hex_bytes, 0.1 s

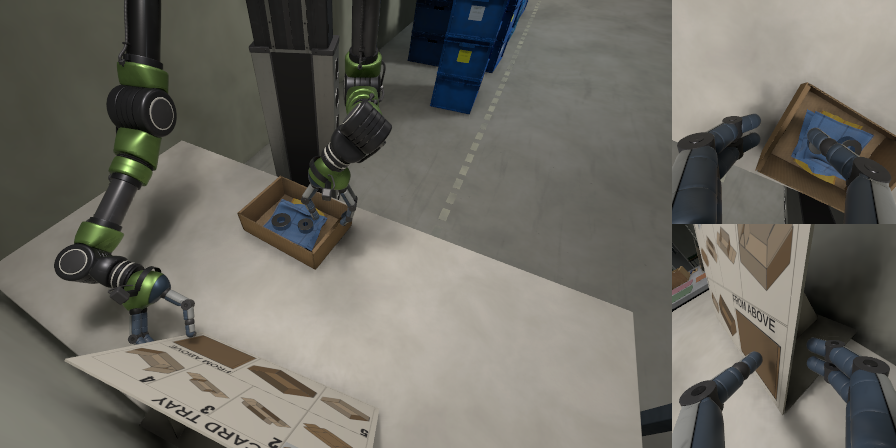R -328 601 225, 55 48 -69, -83 24 -49, 48, tips 0 -33 146, 12 33 146, -12 33 147. L -23 541 496, -2 99 -14, -99 0 14, 51, tips 0 35 146, 12 -33 146, -12 -33 147. Base. Camera 693, -1 76 66, 100 2 0

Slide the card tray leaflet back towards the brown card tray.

8027DE8327F5802808A318007F2806800800800800800800800800800800800800983800800800800800800800800800800800800
